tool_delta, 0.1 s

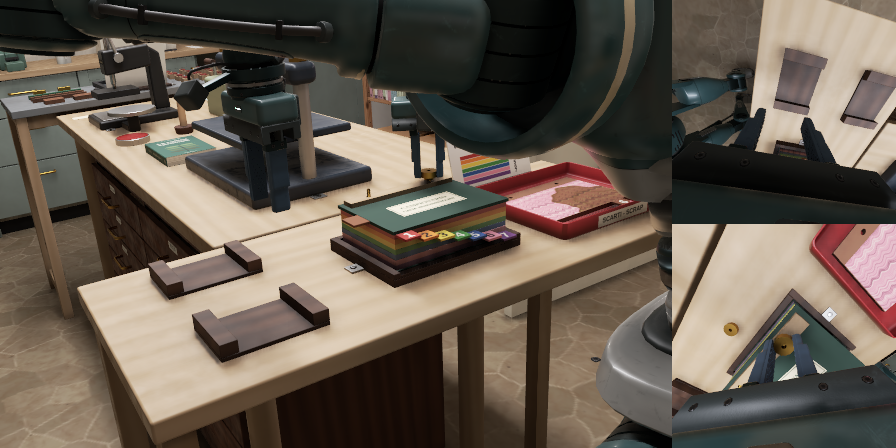R 129 318 1082, 0 100 2, 99 0 -12, 25. L -98 238 757, 0 100 0, -51 0 86, 50. Base. Camera 423, -3 35 94, 100 8 0

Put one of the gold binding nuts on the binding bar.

R500500500501500555491 L500500500 B500500500
